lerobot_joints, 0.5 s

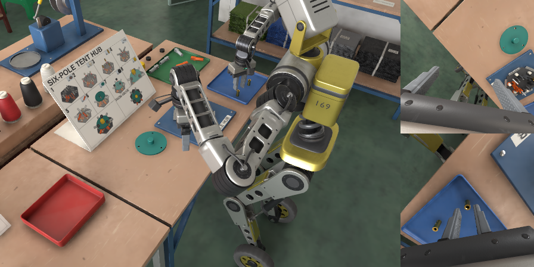R joints 87 47 -104 132 -103 79 -62, 302 -147 60, 0 0 -100, 51 86 0, 26. L joints 124 95 -98 129 -75 112 -106, 271 377 240, 0 0 -100, 60 -80 0, 110. Torso joints 389. Base. Camera -110 1018 997, 32 -63 -71, -87 -48 4
{"right_j1.pos": 87.1, "right_j2.pos": 47.2, "right_j3.pos": -104.4, "right_j4.pos": 132.5, "right_j5.pos": -102.9, "right_j6.pos": 79.3, "right_j7.pos": -62.5, "right_grip.pos": 24, "left_j1.pos": 124.4, "left_j2.pos": 94.9, "left_j3.pos": -98.3, "left_j4.pos": 128.6, "left_j5.pos": -75.2, "left_j6.pos": 111.9, "left_j7.pos": -106.2, "left_grip.pos": 100, "t1.pos": 388.7, "forward.pos": 0.0, "left.pos": 0.0, "turn_left.pos": 0.0}

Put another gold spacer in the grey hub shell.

{"right_j1.pos": 84.5, "right_j2.pos": 46.5, "right_j3.pos": -105.9, "right_j4.pos": 131.0, "right_j5.pos": -106.2, "right_j6.pos": 77.7, "right_j7.pos": -62.4, "right_grip.pos": 24, "left_j1.pos": 124.4, "left_j2.pos": 94.9, "left_j3.pos": -98.3, "left_j4.pos": 128.6, "left_j5.pos": -75.2, "left_j6.pos": 111.9, "left_j7.pos": -106.2, "left_grip.pos": 100, "t1.pos": 388.7, "forward.pos": 0.0, "left.pos": 0.0, "turn_left.pos": 0.0}
